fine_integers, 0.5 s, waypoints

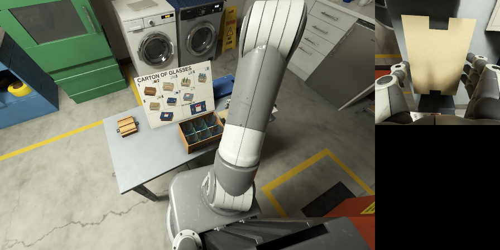R 454 -282 51, 0 0 -100, 99 15 0, 132, tips 0 -80 176, 30 75 178, 0 74 178, -30 74 178. Base. Camera 7 140 773, 52 -13 -84, -24 -97 0
45378,-28245,5097,20411,23860,-55,13153,0,-8044,17605,3034,7472,17849,0,7438,17802,-3034,7442,17814,0,0,0

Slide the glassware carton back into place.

45075,-25343,5027,20308,23939,-48,12929,0,-7971,17586,3034,7583,17827,0,7340,17795,-3034,7342,17814,-1,0,-1
